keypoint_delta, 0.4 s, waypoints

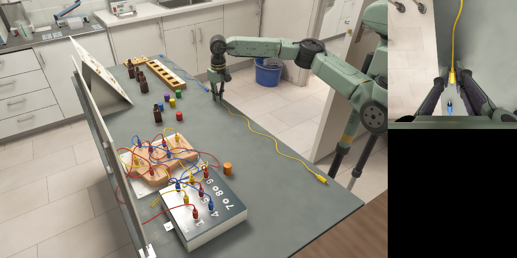R 75 593 1012, 0 100 0, -88 0 -48, 13. Base. Camera 611, -4 60 80, 100 7 0

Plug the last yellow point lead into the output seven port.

R501470490497500497504500502 B500500500
